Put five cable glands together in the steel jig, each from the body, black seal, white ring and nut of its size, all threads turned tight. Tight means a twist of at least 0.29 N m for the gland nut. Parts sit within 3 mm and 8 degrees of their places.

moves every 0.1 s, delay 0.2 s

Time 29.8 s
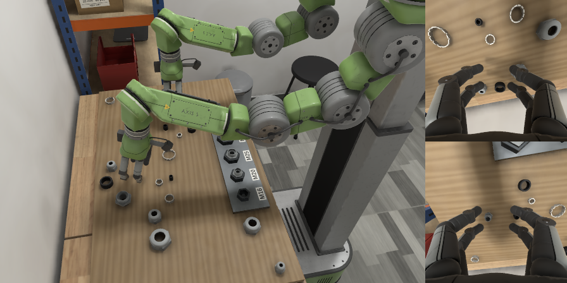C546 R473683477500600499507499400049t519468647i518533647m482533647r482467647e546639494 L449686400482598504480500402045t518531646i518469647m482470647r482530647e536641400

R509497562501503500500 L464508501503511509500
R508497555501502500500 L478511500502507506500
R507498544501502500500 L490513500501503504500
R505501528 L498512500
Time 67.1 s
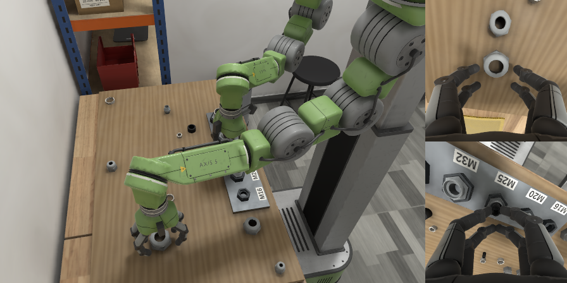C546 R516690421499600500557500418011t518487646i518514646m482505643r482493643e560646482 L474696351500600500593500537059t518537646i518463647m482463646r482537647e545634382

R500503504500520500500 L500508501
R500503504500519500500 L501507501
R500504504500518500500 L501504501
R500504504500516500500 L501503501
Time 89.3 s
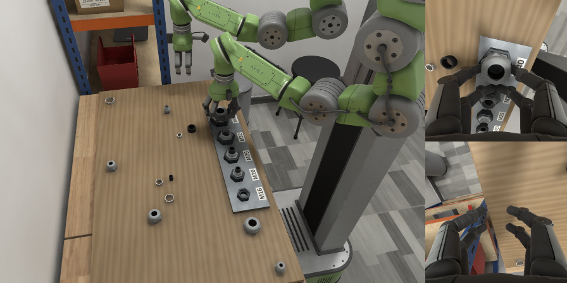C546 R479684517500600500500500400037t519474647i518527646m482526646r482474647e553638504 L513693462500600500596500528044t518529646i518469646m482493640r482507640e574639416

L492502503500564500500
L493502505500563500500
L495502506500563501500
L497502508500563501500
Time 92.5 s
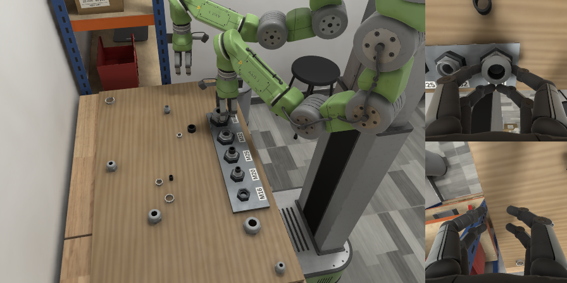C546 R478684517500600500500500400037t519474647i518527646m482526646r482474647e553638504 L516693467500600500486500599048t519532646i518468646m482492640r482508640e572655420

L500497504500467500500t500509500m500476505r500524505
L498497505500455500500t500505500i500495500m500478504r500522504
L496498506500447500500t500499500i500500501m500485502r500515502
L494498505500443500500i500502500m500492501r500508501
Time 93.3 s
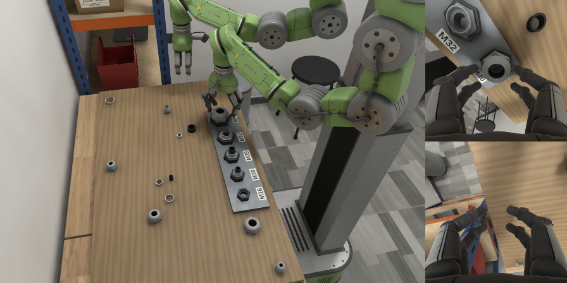C546 R478684517500600500500500400037t519474647i518527646m482526646r482474647e553638504 L513692470501600499406501535061t519538647i518462647m482463646r482537646e569648422

L493499497500443500500
L493499496500442500500
L494499494500442501500
L496499492500442501500
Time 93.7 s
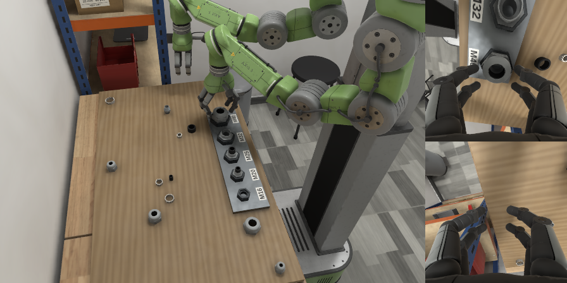C546 R478684517500600500500500400037t519474647i518527646m482526646r482474647e553638504 L509692470501600500411500454061t519538647i518462646m482462647r482538647e568645423

L498499491500443500500
L500500491500443500500
L501500491500443500500
L502499491500443500500e505495494
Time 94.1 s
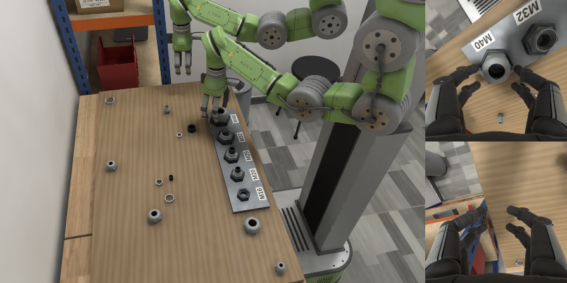C546 R478684517500600500500500400037t519474647i518527646m482526646r482474647e553638504 L507692467500600500474500404061t519538647i518462646m482462647r482538647e568641421

L504499491500442500500
L506499492500442501500
L508500493500442500500
L508499494500442500500e507497495
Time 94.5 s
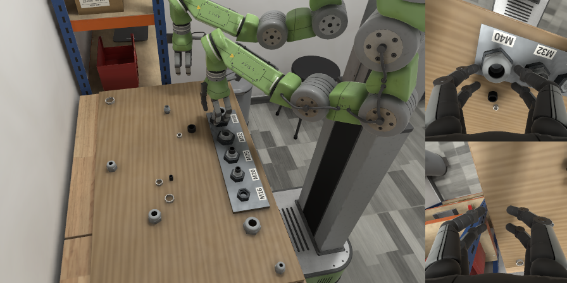C546 R478684517500600500500500400037t519474647i518527646m482526646r482474647e553638504 L507692464500600500553500415061t519538647i518462646m482462647r482538647e570638419

L509500496500442500500e506504496
L510501498500443500500e506504497
Re500499500 L510501500500444500500e505504498
L508501501500450500500e504501499
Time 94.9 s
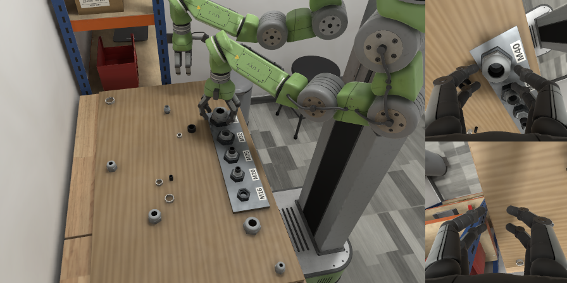C546 R478684517500600501500501400037t519474647i518527646m482526646r482474647e553638504 L510692462500600500598500482061t519538647i518462646m482462647r482538647e573637417

L507502501500458500500t500497500i500503500m500503500r500497500e503501499
L505501501500470500500t500492500i500508500m500508500r500492500e502500500
L504501501500481500500t500488500i500512500m500512500r500488500e501500500
L502500501500491500500t500488500i500512500m500512500r500488500
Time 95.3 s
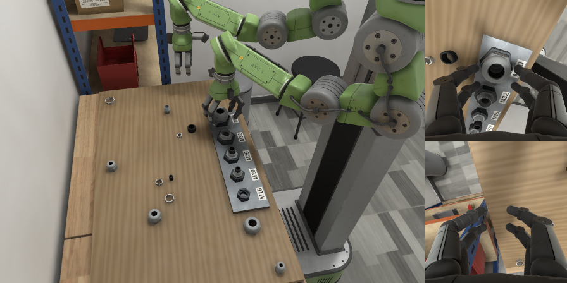C546 R478684517500600500500500400037t519474647i518527646m482526646r482474647e553638504 L513693462500600500586500551060t519538647i518462646m482463647r482537647e575638416

Lt500498499i500503499m500503499r500497499
L501501499t500493498i500512497m500508497r500492497
L501502499500501500500t500487495i500521493m500515494r500485494
L500502499500505500500t500484495i500523493m500518494r500483494
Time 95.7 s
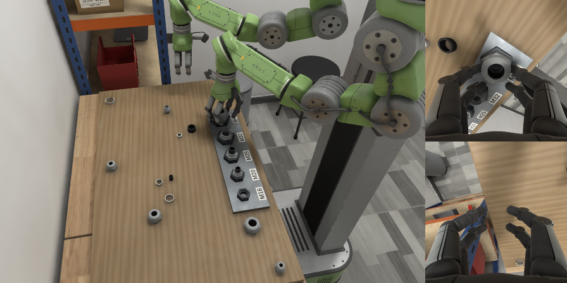C546 R478684517500600500500500400037t519474647i518527646m482526646r482474647e553638504 L514693463500600500576500565046t518531647i518468647m482474647r482526647e575638416

L500502498500512500500t500481495i500526493m500515495r500485495
L498501498500524500500m500508498r500492498
L496501497500536500500
L494502497500549500500
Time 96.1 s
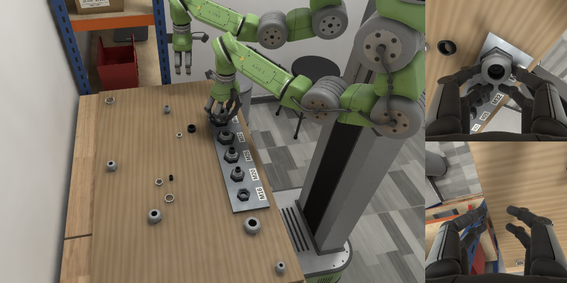C546 R478684517500600500500500400037t519474647i518527646m482526646r482474647e553638504 L514694462500600500580500559044t518530646i518470646m482490640r482510640e575638416

L492502499500557500500
L492502501500561500500
L492502503500562500500
L493502505499562500500
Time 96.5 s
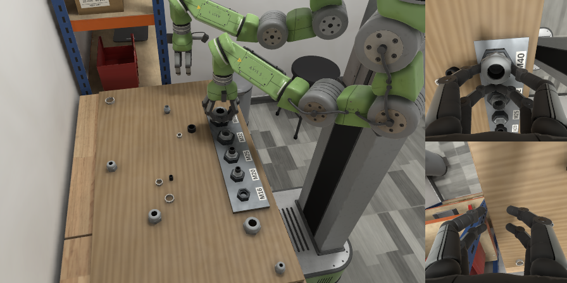C546 R478684517500600501500501400037t519474647i518527646m482526646r482474647e553638504 L511694461500600500600500500044t518529646i518469646m482493640r482507640e573640417

L495502506499562500500
L497502508500562500500
L498502509500563500500
L501502509500563500500
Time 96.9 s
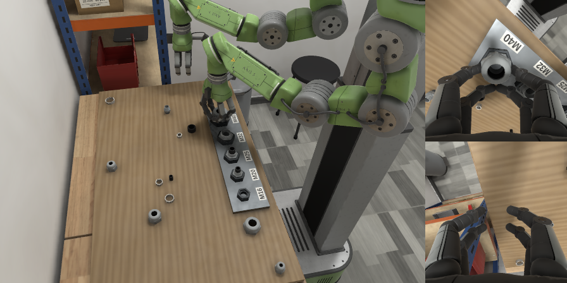C546 R478684517500600501500501400037t519474647i518527646m482526646r482474647e553638504 L508694463500600500564500423044t518530646i518470646m482493640r482507640e570643419

L503502509500561500500
L504502507500554500500
L505502505500545500500
L505502503500532501500
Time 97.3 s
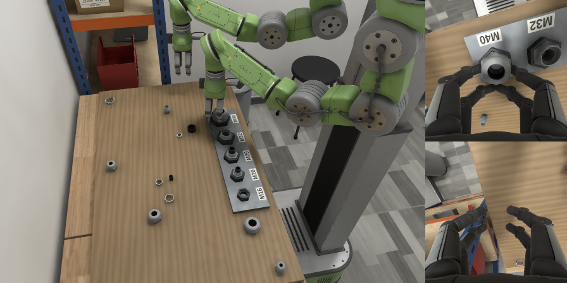C546 R478684517500600500500500400037t519474647i518527646m482526646r482474647e553638504 L507694467501600500482500402044t518530646i518470646m482493640r482507640e567645422

L504502502500521501500
L503502500500511500500
hold
hold
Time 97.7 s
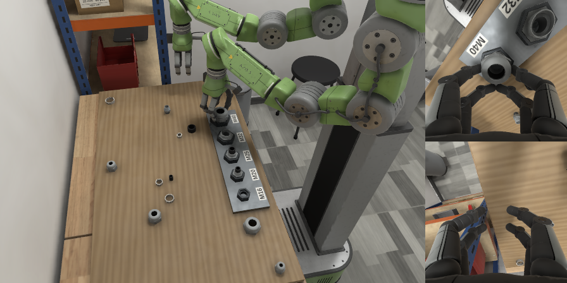C546 R478684517500600500500500400037t519474647i518527646m482526646r482474647e553638504 L508694469500600500438500421044t518530646i518470646m482493640r482507640e567647423

L502503499500502500500t500478493i500531489m500506498r500494498
L503503499500504500500t500467487i500545479m500519489r500481489
L503504499500507500500t500464484i500549475m500522486r500477486
L503505500501511500500t500461483i500551473m500524485r500476485
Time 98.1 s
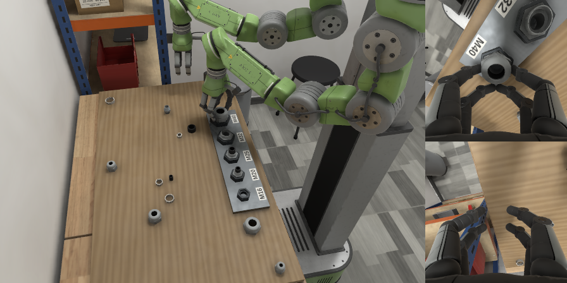C546 R478684517500600500500500400037t519474647i518527646m482526646r482474647e553638504 L508694469500600500435500424044t518530646i518470646m482493640r482507640e567647423

L504505500501515500500
L505505500500518500500
L505506501500520500500
L505506500500520500500
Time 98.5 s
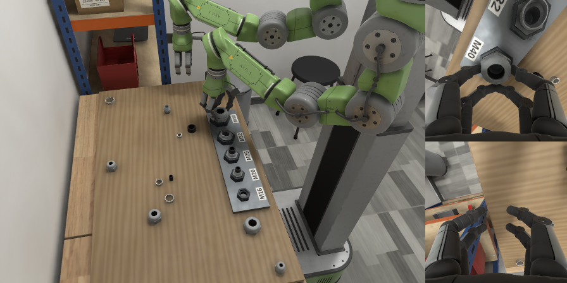C546 R478684517500600500500500400037t519474647i518527646m482526646r482474647e553638504 L508694470500600500425500434043t519529646i518470646m482495639r482505639e567648423

L505505500500520500500
L505505500500520500500
L506505499500520500500
L506506499500520500500
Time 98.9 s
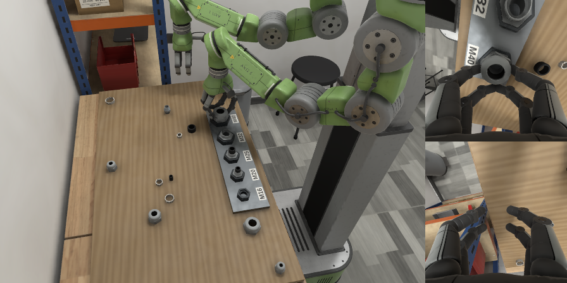C546 R478684517500600500500500400037t519474647i518527646m482526646r482474647e553638504 L509694470500600500410500457043t519529646i518470646m482495640r482505639e567649423

L506506499500520499500
L506505498500520499500
L506506498501521500500
L506506498501521500500
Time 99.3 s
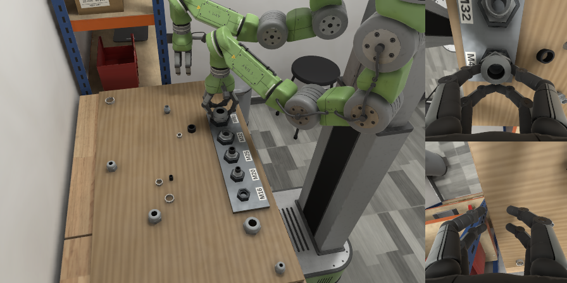C546 R478684517500600500500500400037t519474647i518527646m482526646r482474647e553638504 L510694471500600499402500482043t519529646i518470646m482495640r482505639e568650423

L506506497500521499500
L505506497500521499500
L505506497500522499500
L506506496500521500500
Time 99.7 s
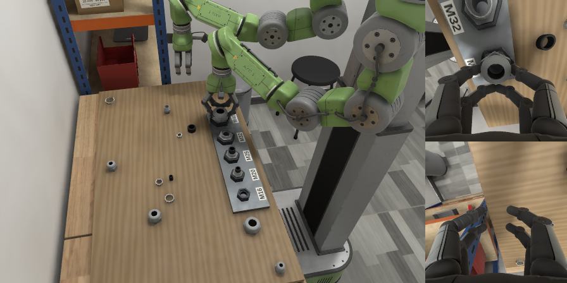C546 R479684517500600500500500400037t519474647i518527646m482526646r482474647e553638504 L511694471500600500400500509043t520529646i518470646m482495640r482505639e569651423

L505506496500517500500
L504506496500513499500
L503506497500511499500
L503506497500510499500
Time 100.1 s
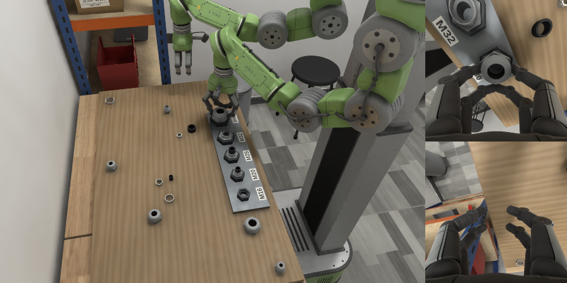C546 R478684517500600500500500400037t519474647i518527646m482526646r482474647e553638504 L513694471499600500405499532043t521529646i518470646m482495640r482505639e569652423

L503506496500510499500
L503506496500510499500t497462483i501552473
L503506497500511499500i502552473
L503506497500511499500i502552473
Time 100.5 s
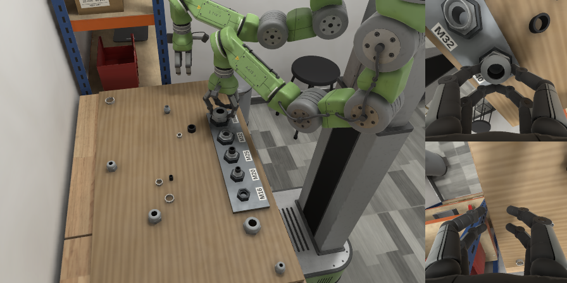C546 R479684517500600500500500400037t519474647i518527646m482526646r482474647e553638504 L513694471499600499408500540043t521529646i518470646m482495640r482505639e569652422

L503505497500511499500i502552473
L503505497500511499500i502552473
L503506497500512499500i502552473
L503506497500512499500i503552473
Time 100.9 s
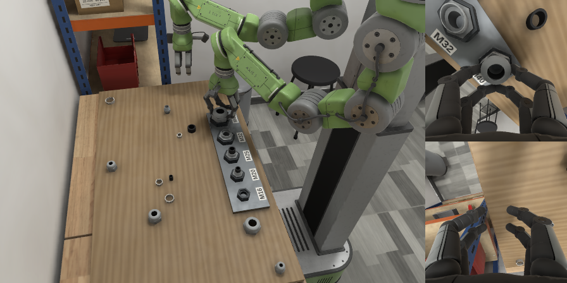C546 R479684517500600500500500400037t519474647i518527646m482526646r482474647e553638504 L513694470499600499412500548043t521529646i518469646m482495640r482505639e570653422

L503505497500511499500i503552473
L500500499500500500500i503552473
Li503552473
Li503552473
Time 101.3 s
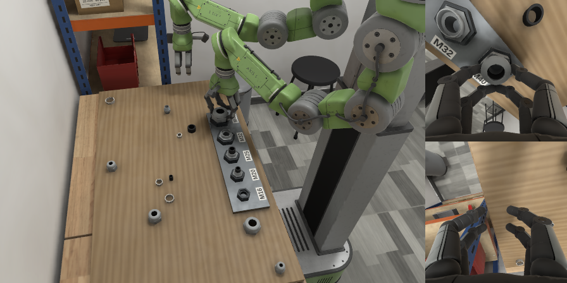C546 R479684517500600500500500400037t519474647i518527646m482526646r482474647e553638504 L514694470499600499417499555044t521529646i518469646m482495640r482505639e570653422

L502500499i503552472
Li503552472
Lt499464485i502550475m500522486r500478486
Lt499482495i502527492m500511494r500489494
L501499499t500501500i500501500m500501500r500499500
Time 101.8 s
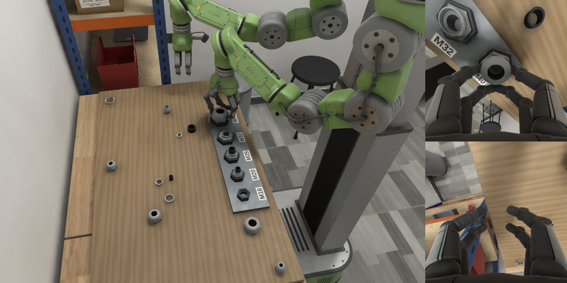C546 R478684517500600500500500400037t519474647i518527646m482526646r482474647e553638504 L513694470499600499414499551044t520529646i518469646m482495640r482505639e570653422

Li500499500m500499500r500501500
L501499499t500501500i500499500m500499500r500501500
Lt500501500i500499500m500499500r500501500
L501498500t500503500i500498500m500498500r500502500
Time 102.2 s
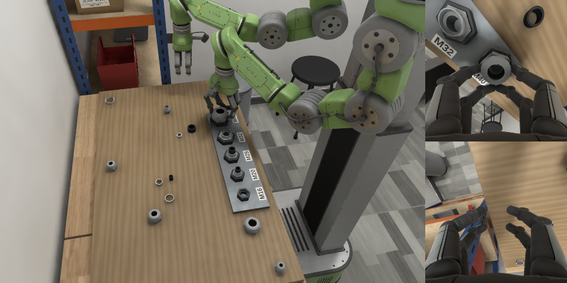C546 R478684517500600500500500400037t519474647i518527646m482526646r482474647e553638504 L513694470499600499415500553048t520531646i518467647m482493640r482507640e570653422

L501495500t499509500i500492500m500482504r500518504
L501492499t499510500i500489500m500474505r500526505
L500486498500499500500t499506500i500493500m500475505r500525505
L498479496500497500500t499500500i500500499m500488503r500512503
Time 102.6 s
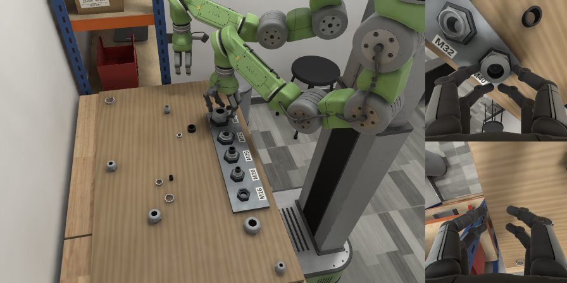C546 R478684517500600500500500400037t519474647i518527646m482526646r482474647e553638504 L513693470499600499416500554059t520537646i518462647m482484643r482516643e570652422

R501499498 L493480490500490500500t499492500i500509500m500503501r500497501
R501499496500499500500 L485488481500481500500t500488500i500512500m500508500r500491500
R502500487500497500500 L476495471500471500500t500488500i500512500m500505500r500495500
R503502476500494500500 L469498463500464500500t500489500i500512500m500505500r500495500
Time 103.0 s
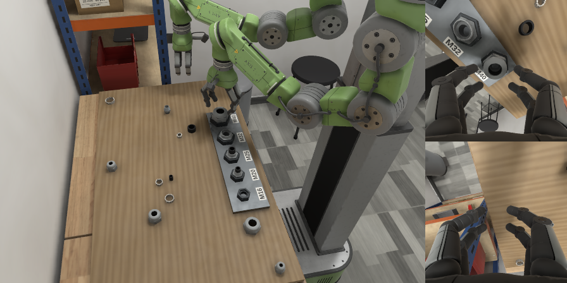C546 R478684517500600500500500400037t519474647i518527646m482526646r482474647e553638504 L511686467499600499411499545058t518536647i518462646m482470647r482530646e569648422

R503503461500490500500 L465499457500459500500t500495500i500505500m500504500
R504504448500486500500 L463500454500456500500t500496500i500505500r500497500
R505505439500483500500 L463499453500455501500r500498500
R506506435500482500500 L463499451500456501500t500494498i500508498m500507498r500493498
